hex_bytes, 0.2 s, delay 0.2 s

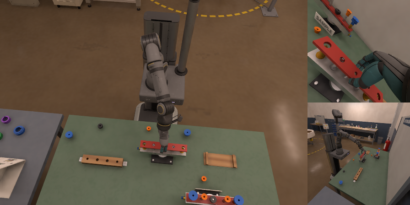R 64 968 370, -1 100 0, -10 0 -99, 31, tips 12 17 104, 17 60 105, 3 61 105. Base. Camera 1109, 1 84 55, 100 -1 0

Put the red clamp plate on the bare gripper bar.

80280482F800800800CE9800800800800800800800800800800800800
